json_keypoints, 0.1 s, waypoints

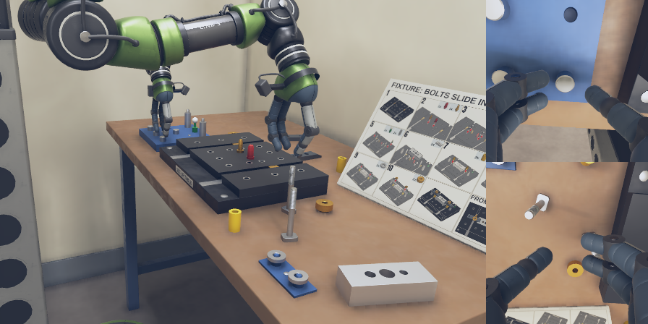R 381 -299 173, 0 0 -100, -17 99 0, 26, tips 0 -22 146, 12 21 146, -12 21 146. L 316 274 61, 1 0 -100, -1 -100 0, 33, tips 0 26 146, 12 -24 146, -12 -25 146. Base. Camera -80 -953 413, 46 83 -33, 88 -47 5
{"right": {"points": [381.5, -298.9, 292.8, 385.2, -321.5, 172.8, 377.3, -276.1, 172.9], "thumb": [0.0, -22.2, 145.6], "index": [11.5, 21.0, 146.2], "middle": [-11.5, 21.0, 146.2]}, "left": {"points": [315.8, 273.8, 180.8, 316.1, 247.1, 60.9, 316.8, 300.2, 60.8], "thumb": [0.0, 25.5, 145.7], "index": [11.5, -24.5, 146.2], "middle": [-11.5, -24.9, 146.3]}, "base": [0.0, 0.0, 0.000]}

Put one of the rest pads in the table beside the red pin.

{"right": {"points": [381.6, -298.8, 292.9, 385.3, -321.3, 172.8, 377.4, -276.0, 172.9], "thumb": [0.0, -22.4, 145.7], "index": [11.5, 21.4, 146.3], "middle": [-11.5, 21.4, 146.3]}, "left": {"points": [315.6, 273.9, 159.1, 315.5, 250.6, 39.2, 315.7, 295.9, 39.0], "thumb": [0.0, 22.1, 144.7], "index": [11.5, -20.5, 146.2], "middle": [-11.5, -20.8, 146.3]}, "base": [0.4, 0.3, 0.000]}
